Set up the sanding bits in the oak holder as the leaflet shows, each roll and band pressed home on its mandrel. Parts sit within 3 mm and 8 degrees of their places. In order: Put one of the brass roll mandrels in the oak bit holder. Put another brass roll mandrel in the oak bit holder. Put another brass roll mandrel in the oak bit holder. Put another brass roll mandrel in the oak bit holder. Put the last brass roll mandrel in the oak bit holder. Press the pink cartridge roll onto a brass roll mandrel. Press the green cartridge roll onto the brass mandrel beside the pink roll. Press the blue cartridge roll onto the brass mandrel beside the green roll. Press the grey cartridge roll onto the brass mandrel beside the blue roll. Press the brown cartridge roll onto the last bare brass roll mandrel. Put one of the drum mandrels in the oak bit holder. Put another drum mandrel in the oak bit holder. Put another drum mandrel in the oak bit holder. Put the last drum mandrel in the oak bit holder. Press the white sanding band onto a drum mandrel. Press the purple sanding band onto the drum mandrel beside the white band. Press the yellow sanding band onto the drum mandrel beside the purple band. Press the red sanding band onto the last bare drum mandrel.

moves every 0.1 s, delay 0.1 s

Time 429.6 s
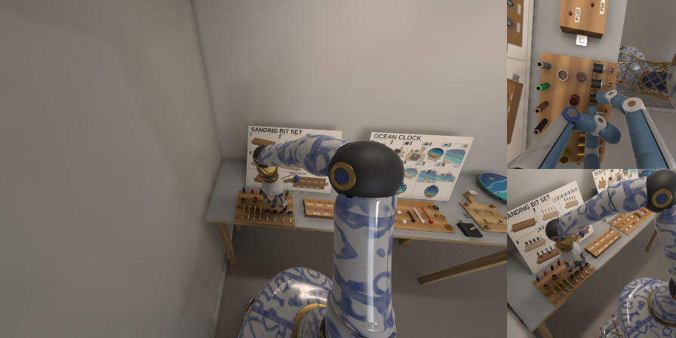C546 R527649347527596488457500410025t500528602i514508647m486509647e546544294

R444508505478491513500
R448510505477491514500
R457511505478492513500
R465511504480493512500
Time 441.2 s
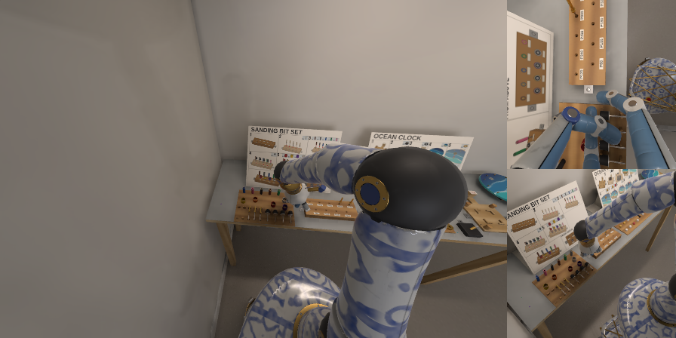C546 R552648346540591512449532420026t500529602i515509646m485508647e547536280

R438504504476492510500
R440506505476492510500
R442507505475492511500
R445509505474491511500
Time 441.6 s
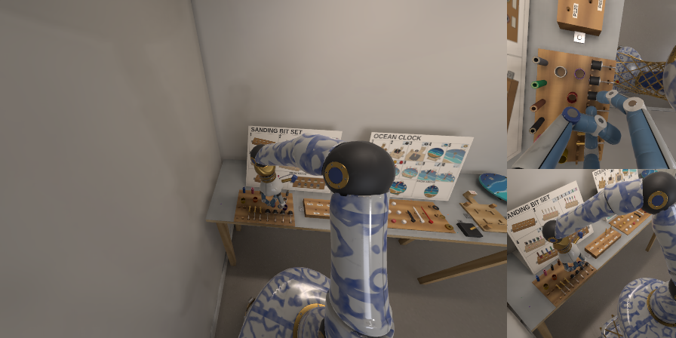C546 R526650347528595484457497410026t500529602i515509646m485508647e544545296

R450510506475491511500
R458511505476492510500
R467511504478493509500
R477513503482494507500
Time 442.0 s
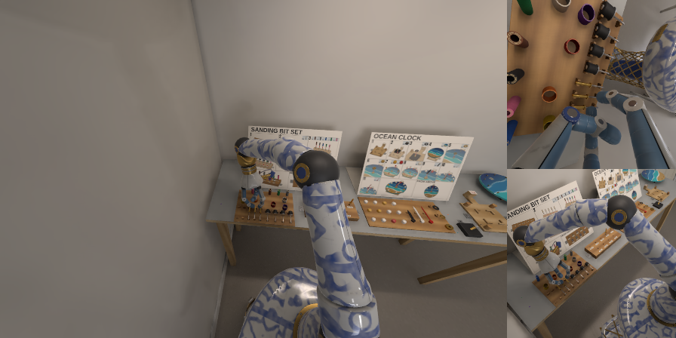C546 R506653348520587454471460413026t500529602i515509646m485508647e538565314

R484513503487496506500
R491513501493498503500
R496511500497499501500
R499506500
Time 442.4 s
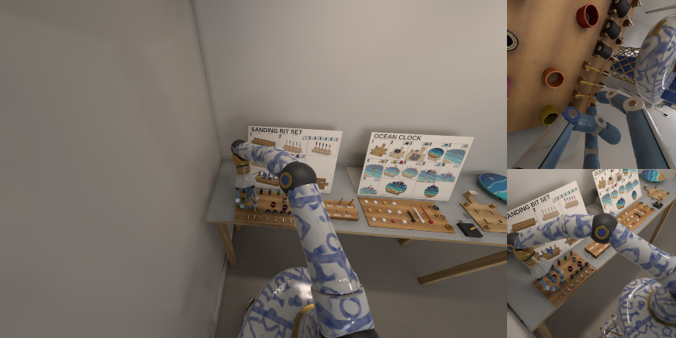C546 R500658348517579442479445419026t500529602i515509646m485508647e533581321

hold
hold
hold
R501503499500501501500
R501507499
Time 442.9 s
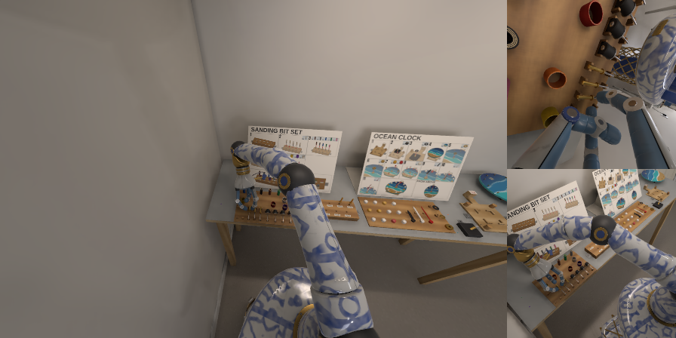C546 R500659349517579441479445419026t500529602i515509646m485508647e532583322

R500508500
R500508500
R500507500
R500505500
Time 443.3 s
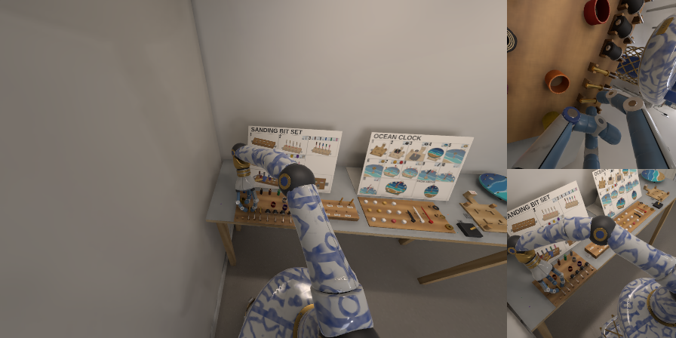C546 R500662348516579441479444420026t500529602i515509646m485508647e533584322

hold
hold
hold
hold
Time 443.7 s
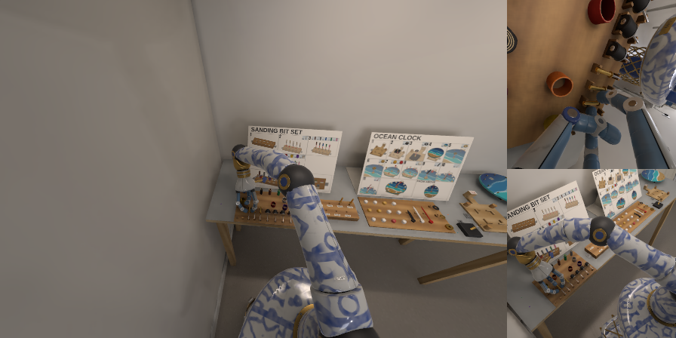C546 R500664348516579441479445420026t500529602i515509646m485508647e532585322

Ri496498500m504498500
hold
hold
Ri496498500m504498500
Ri496498500m504498500
